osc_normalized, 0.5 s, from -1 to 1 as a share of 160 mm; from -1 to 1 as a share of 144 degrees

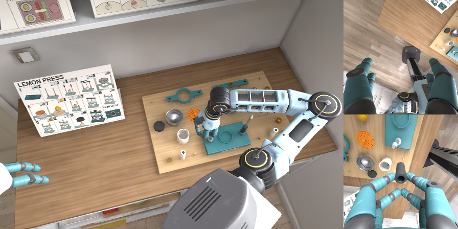R 313 -294 1105, 6 16 -99, -94 34 -1, 16, tips 19 -16 130, 19 17 131, -19 6 127, -19 -7 127. L 412 261 1467, 0 0 -100, 0 -100 0, 112, tips 19 66 131, 19 -66 131, -19 -66 131, -19 66 131. Base. Camera 98 81 2047, 33 -32 -89, -69 -72 0

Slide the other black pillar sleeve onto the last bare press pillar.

[-0.023, -0.237, 0.118, 0.000, 0.000, 0.018, 0.98, 0.000, 0.000, 0.000, 0.000, 0.000, 0.000, 0.000, 0.000, 0.000, 0.000, 0.007, 0.001, 0.000, 0.000, 0.000, 0.000, 0.000, 0.000, -1.00, 0.000, 0.000, 0.000, 0.000, 0.000, 0.000, 0.000, 0.000, 0.000, 0.000, 0.000, 0.000, 0.000, 0.000, 0.000]
